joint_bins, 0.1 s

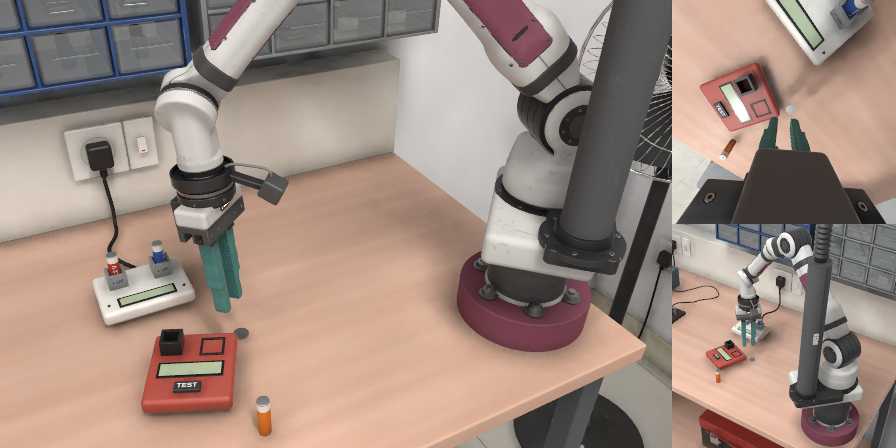R joints -26 37 103 -10 53 12, 346 179 75, -10 1 -100, -6 -100 0, 18. Camera 49 711 567, 24 -80 -55, -95 -30 1

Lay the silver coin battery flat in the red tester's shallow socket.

132 133 121 131 140 127 105
